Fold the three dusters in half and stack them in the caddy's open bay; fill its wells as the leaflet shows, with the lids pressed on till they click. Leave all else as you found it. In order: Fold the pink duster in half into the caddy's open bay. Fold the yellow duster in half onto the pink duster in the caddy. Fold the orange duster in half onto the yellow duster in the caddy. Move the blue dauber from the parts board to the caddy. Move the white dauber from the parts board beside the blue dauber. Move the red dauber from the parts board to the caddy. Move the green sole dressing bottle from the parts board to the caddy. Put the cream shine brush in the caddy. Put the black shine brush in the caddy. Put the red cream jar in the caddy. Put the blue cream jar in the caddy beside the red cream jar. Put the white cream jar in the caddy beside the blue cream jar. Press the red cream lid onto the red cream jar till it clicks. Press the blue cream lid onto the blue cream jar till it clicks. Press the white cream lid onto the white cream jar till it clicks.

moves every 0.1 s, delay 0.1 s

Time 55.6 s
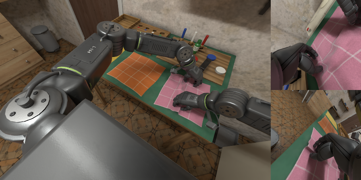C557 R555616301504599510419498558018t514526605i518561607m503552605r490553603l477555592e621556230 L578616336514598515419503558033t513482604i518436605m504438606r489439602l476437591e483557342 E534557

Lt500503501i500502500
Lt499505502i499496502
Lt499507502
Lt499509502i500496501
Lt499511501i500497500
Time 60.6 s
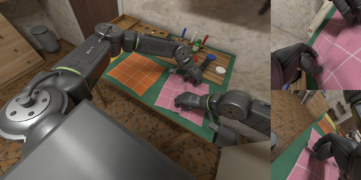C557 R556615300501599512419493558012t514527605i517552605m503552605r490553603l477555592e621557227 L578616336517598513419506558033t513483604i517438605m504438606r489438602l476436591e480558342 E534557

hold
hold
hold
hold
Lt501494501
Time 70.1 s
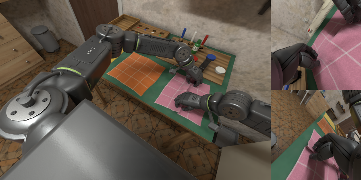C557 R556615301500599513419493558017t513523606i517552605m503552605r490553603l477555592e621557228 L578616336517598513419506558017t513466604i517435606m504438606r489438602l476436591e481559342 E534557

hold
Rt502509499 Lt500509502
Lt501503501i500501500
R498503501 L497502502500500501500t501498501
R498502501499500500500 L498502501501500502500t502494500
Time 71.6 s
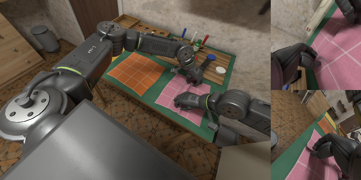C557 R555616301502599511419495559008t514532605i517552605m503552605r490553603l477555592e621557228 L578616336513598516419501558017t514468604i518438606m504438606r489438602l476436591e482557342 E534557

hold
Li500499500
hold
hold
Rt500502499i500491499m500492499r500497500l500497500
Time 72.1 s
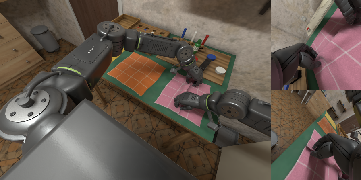C557 R556616301502599511419495559007t514532605i517552605m503552605r490553603l477555592e621557228 L578616336513598516419502558018t514468604i517438605m504438606r489438602l476436591e482557342 E534557

Ri500488497
hold
hold
hold
hold
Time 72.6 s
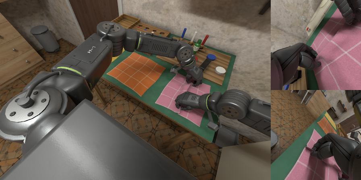C557 R556616301502599511419495559000t514532605i518544604m503544604r490550603l476552592e621557228 L578616336513598516419502558018t514468604i517438605m504438606r489438602l476436591e482557342 E534557

hold
hold
hold
Lt500497500i501508501m499510500r500510500l500511500
Li501511500m499510501
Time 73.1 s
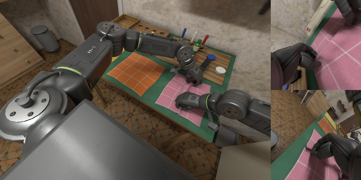C557 R556616301502599511419495559000t514532604i518544604m503544604r490550603l476552592e621557228 L578616336513598516419502558017t514468604i518438605m504438606r489438602l476436591e482557342 E534557

Li502511500m500510500r500510500
Li501515497m501512498l501504500
hold
Lm500507498
hold
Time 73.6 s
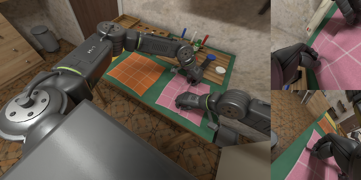C557 R556616301502599511419495559000t514532604i518544604m503544604r490550603l476552592e621557228 L578616336514598516419502558002t514466605i520450605m504454605r489449602l477448592e482557342 E534557

hold
hold
hold
hold
Rt502509497i499492495m501494494
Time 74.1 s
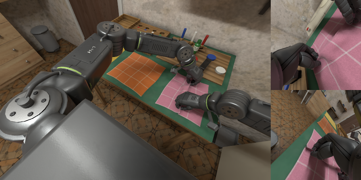C557 R556616301502599511419495559000t514532604i518544604m503544604r490550603l476552592e621557228 L578616336513598516419502558001t514467605i520452605m503455605r489449602l477448592e482557342 E534557

hold
Rm500494494
Ri499491495
Ri500491494
hold
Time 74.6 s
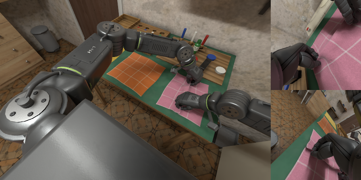C557 R556616301502599511419495559000t514532604i517543602m503540599r490550603l476552592e621557228 L578616336513598516419502558001t514467605i520452605m503455605r489449602l477448592e482557342 E534557

Ri500491494
Ri498491494
hold
hold
hold
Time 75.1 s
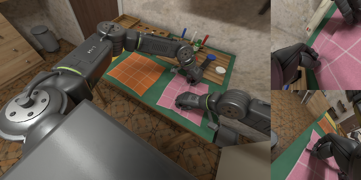C557 R556616301502599511419495559000t514532604i517543601m503539599r490550603l476552592e621557228 L578616336513598516419502558001t514467605i520452605m503455605r489449602l477448592e482557342 E534557

hold
Lt502492497i497515493m501507494
Li497513494
Lt502490496i498511494
Lt503483492m500506495
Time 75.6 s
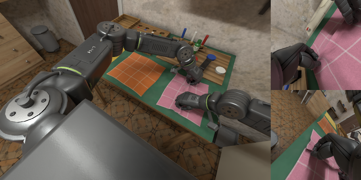C557 R556616301502599511419495559000t514532604i516542601m503539598r490550603l476552592e621557228 L578616336513598516419502558000t514468605i517455604m504456602r489449602l477448592e482557342 E534557

Lt504479490
Li500510494
Lt504480490i500511494
hold
Li500512493
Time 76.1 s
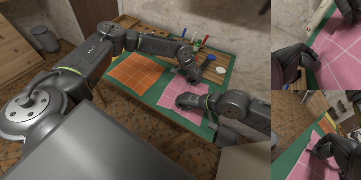C557 R556616301502599511419495559000t514532604i516542601m503539598r490550603l476552592e621557228 L578616336513598516419501558000t514467604i517454603m504456601r489449602l477448592e482557342 E534557

hold
hold
Lt503481490
hold
R499499499 L499499499
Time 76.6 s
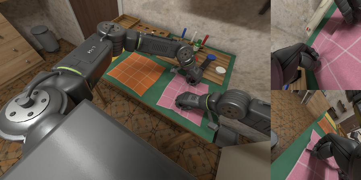C557 R556616301502599511419495559000t514532604i516542601m503539598r490550603l476552592e621557228 L578616336513598516419501558000t515467603i520455602m504456601r489449602l477448592e482557342 E534557

R499497499 L499496499
R499494500 L499493499
R498490500 L500489499
R498488500500500499500 L500487499
R498487499 L500486499
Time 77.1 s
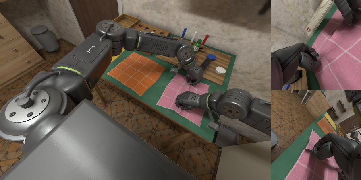C557 R555614301502599511419495559000t514532604i516542601m503539598r490550603l476552592e621556228 L578615336513598516419501558000t515467603i520455602m504457601r489449602l477448592e482556342 E534557

R498487499 L500486499
R498486500 L500486499
R499488500 L500488498
R499490500 L500490499
R499493499 L499493499
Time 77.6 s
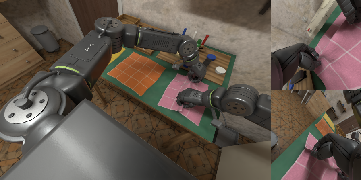C557 R555609301503599511419496559000t514532604i516542600m503539598r490550603l476552592e621553228 L578609336513598516419501558000t515467603i520455602m504457601r489449602l477448592e482553342 E534557

hold
L499498499
hold
hold
R499494500 L499494499
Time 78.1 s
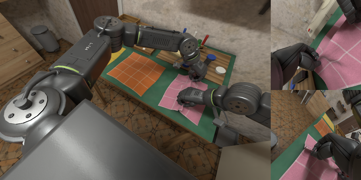C557 R555607301502599511419496559000t514532604i516542600m503539598r490550603l476552592e621552228 L578608336513598516419501558000t515467603i520455602m504457601r489449602l477448592e482553342 E534557

R499488500 L499488499
R499480500 L499480499
R498475499 L500475499
R498472499e500493500 L500471499500501499500e500485500
R498470499 L500469499
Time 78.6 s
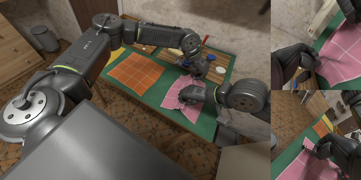C557 R555601301503599511419496559000t514532604i516542600m503539598r490550603l476552592e621549228 L578601335513598516419501558000t515467603i520455602m504457601r489449602l477448592e481549342 E534557

R499470499500499500500e500482499 L500469499
R499470500 L500469498500500500500
R498470500 L500470498
R498470500 L500470498
R498470500 L500470499
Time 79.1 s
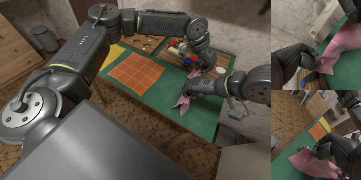C557 R554589301502599511419495558000t514532604i516542600m503539598r490550603l476552592e621543228 L578589335514598516419502559000t515467603i520455602m504457601r489449602l477448592e481543342 E534557

R499471500 L500470499
R498476499 L499475499
R499481499 L499481499
R499489499 L499489499
hold
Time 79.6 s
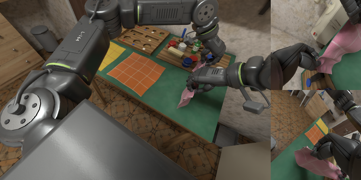C557 R554578301503599511419496558000t514532604i516542600m503539598r490550603l476552592e621539228 L579578335514598516419502559000t515467603i520455602m504457601r489449602l477448592e481539341 E534557

hold
hold
hold
hold
hold
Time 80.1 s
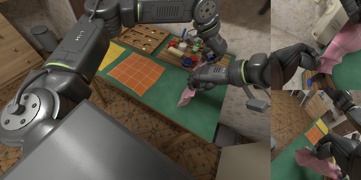C557 R554578301502599511419496558000t514532604i516542600m503539598r490550603l476552592e621539228 L579578335514598516419502559000t515467603i520455602m504457601r489449602l477448592e481539341 E534557

hold
hold
hold
hold
hold
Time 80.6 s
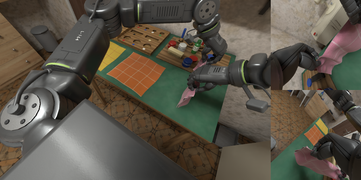C557 R554578301502599511419496558000t514532604i516542600m503539598r490550603l476552592e621539228 L579578335514598516419502559000t515467603i520455602m504457601r489449602l477448592e481539341 E534557

hold
hold
hold
hold
B500502500
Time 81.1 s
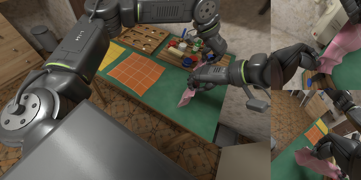C557 R554578301502599511419496558000t514532604i516542600m503539598r490550603l476552592e621539228 L579578335514598516419502559000t515467603i520455602m504457601r489449602l477448592e481539341 E534557

B501509500
L499499500 B502520500
R497499501500500499500 B503533500
B504544500
B505553501
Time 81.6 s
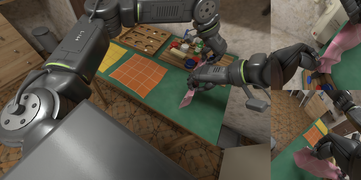C557 R554578302502599511419495558000t514532604i516542600m503539598r490550603l476552592e617538231 L578578336513598516419501559000t515467603i520455602m504457601r489449602l477448592e478539344 E534557

B505559501
B506565500
R499500499 B506568500
B507570500
B506569501
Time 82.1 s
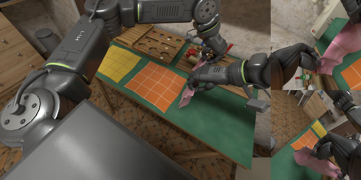C557 R554578301503599511419496558000t514532604i516542600m503539598r490550603l476552592e618538230 L579578335514598516419502559000t515467603i520455602m504457601r489449602l477448592e478539344 E534557

B506567501
B505562501
B505555500
B504546500
B504535500
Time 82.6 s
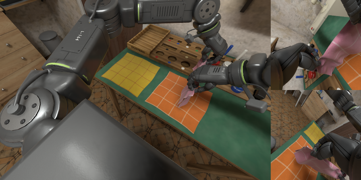C557 R554578301503599511419496558000t514532604i516542600m503539598r490550603l476552592e620538229 L579578335514598516419502559000t515467603i520455602m504457601r489449602l477448592e480539342 E534557

B503524500
B501513500
B502505500
B509501502
B518501503
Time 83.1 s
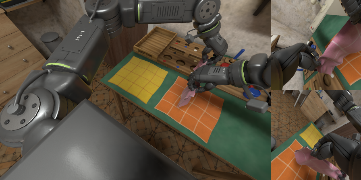C557 R554578301503599511419496558000t514532604i516542600m503539598r490550603l476552592e622539229 L579578335514598516419502559000t515467603i520455602m504457601r489449602l477448592e482539342 E534557

B528503505
B536505506
B544507508
B549507509
B553508510
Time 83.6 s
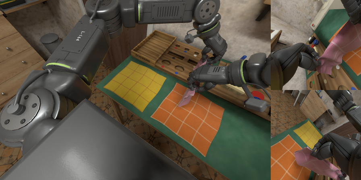C557 R554578302503599511419496558000t514532604i516542600m503539598r490550603l476552592e621539228 L579578336514598516419502559000t515467603i520455602m504457601r489449602l477448592e482539342 E534557

L499499499 B556508510
B557508510
B557507510
B554507510
B551507509
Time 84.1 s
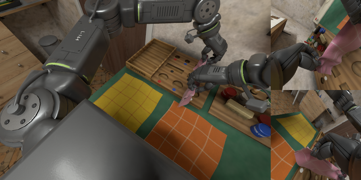C557 R554578301503599511419496558000t514532604i516542600m503539598r490550603l476552592e621538228 L579578335514598516419502559000t515467603i520455602m504457601r489449602l477448592e481539341 E534557

B545507508
B539506507
B531504506
B523503504
B513502502
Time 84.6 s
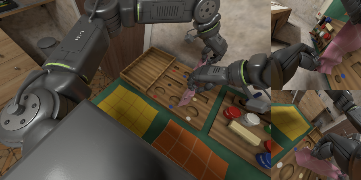C557 R554578301503599511419496558000t514532604i516542600m503539598r490550603l476552592e620538227 L578578335514598516419502559000t515467603i520455602m504457601r489449602l477448592e481538341 E534557

hold
hold
hold
hold
hold
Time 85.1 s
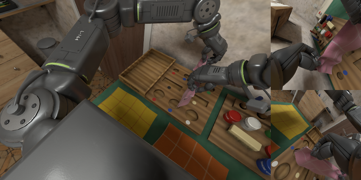C557 R554578301503599511419496558000t514532604i516542600m503539598r490550603l476552592e621538228 L579577335514598516419502559000t515467603i520455602m504457601r489449602l477448592e481539342 E534557

hold
hold
hold
hold
hold
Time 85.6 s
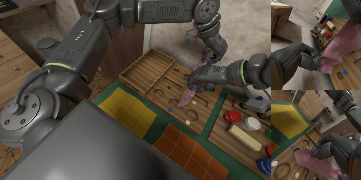C557 R554578301503599511419496558000t514532604i516542600m503539598r490550603l476552592e621538228 L579578335514598516419502559000t515467603i520455602m504457601r489449602l477448592e481539341 E534557

hold
hold
hold
R496501501 L496501501
R492503504500501500500 L493503503500501500500
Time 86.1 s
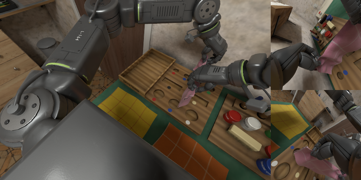C557 R554578301503599511419496558000t514532604i516542600m503539598r490550603l476552592e621538228 L579578335514598516419502559000t515467603i520455602m504457601r489449602l477448592e481539341 E534557

R487505508 L489505507
R484506510501502500500 L487506509500502500500
R482507511501502501500 L485507510500502500500
R482508512501503501500 L484507510500502500500
R481508512 L484507510500502500500
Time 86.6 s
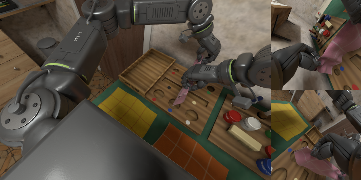C557 R549580305503599511420495560000t514532604i516542600m503539598r490550603l476552592e618539235 L574580339514598516420502560000t515467603i520455602m504457601r489449602l477448592e477541343 E534557

R481508512500502500500 L484508511500502500500
R481508511501502500500 L484508511500502500500
R482507512501503501500 L484508511500502500500
R482507511e490501518 L484507510500502500500
R482508511501502501500e488499519 L484508510500502500500
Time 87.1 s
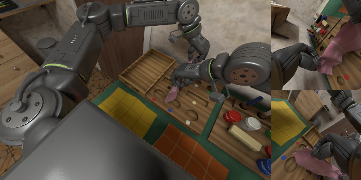C557 R542584310502599512422495562000t514532604i516542600m503539598r490550603l476552592e615539242 L569583343515598515422502562000t515467603i520455602m504457601r489449602l477448592e472544344 E534557

R482508511501502500500e488500519 L485508510500502500500
R482508512501502500500 L485508510500502501500
R482508512501502500500 L485508511500502501500
R482509512501502501500 L484509511
R483509511 L484509511e489504500
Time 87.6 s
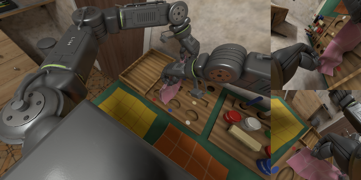C557 R535587316502599512424494564000t514532604i516542600m503539598r490550603l476552592e611540250 L562587348515598514424502565000t515467603i520455602m504457601r489449602l477448592e468547344 E534557

R483510512 L484509511e488503500
R484510512500500500500 L484510512
R484510512 L484510512
R484510511 L484510512
R484510512 L484510512
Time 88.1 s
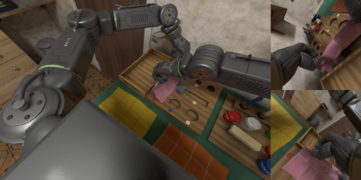C557 R527592322502599512424493565000t514532604i516542600m503539598r490550603l476552592e604543258 L555592354515598514424502565000t515467603i520455602m504457601r489449602l477448592e461549344 E534557

R484511512 L484510512
R484511511 L484511512
R485512511 L484512511
R485512511e485507513 L485512511
R486513510e484506513 L486513510
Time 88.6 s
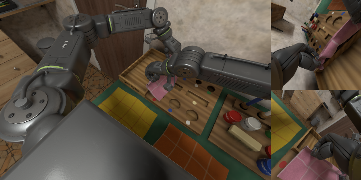C557 R521596327502599512424493565000t514532604i516542600m503539598r490550603l476552592e599546263 L549596359515598514424502565000t515467603i520455602m504457601r489449602l477448592e458552344 E534557

R486514510 L487514510
R487516509 L487515509
R488516509 L487516509
R488516509 L487516509501500500500e495505499
R488515509 L488515509
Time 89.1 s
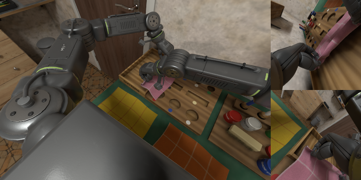C557 R515603332502599512424493565000t514532604i516542600m503539598r490550603l476552592e592550269 L543603364515598514424502565000t515467603i520455602m504457601r489449602l477448592e454555343 E534557

R487515509 L487515510
R486514510 L486514511
R485512511 L485512511
R484510512e481514509 L484510512
R484508512e482520507 L484508512
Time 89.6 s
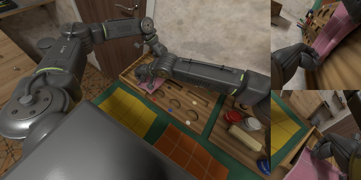C557 R510609336502599512424493565000t514532604i516542600m503539598r490550603l476552592e587554272 L538609369515598515424502565000t515467603i520455602m504457601r489449602l477448592e452557343 E534557

R484507512e481524506 L484506512
R486505510e484522504 L486505510
R489503507e486518503 L489503507
R494502504 L494502504
hold
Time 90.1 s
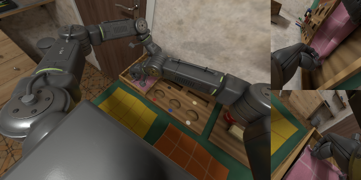C557 R504612342502599512424493565000t514532604i516542600m503539598r490550603l476552592e580561275 L532612374515598515424502565000t515467603i520455602m504457601r489449602l477448592e450559342 E534557

hold
hold
hold
hold
hold
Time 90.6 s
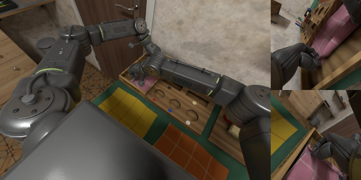C557 R503613342502599512424493565000t514532604i516542600m503539598r490550603l476552592e579563275 L531613375515598515424501565000t515467603i520455602m504457601r489449602l477448592e450559342 E534557

L501498498
hold
hold
hold
R499498500501500501500 L499499500
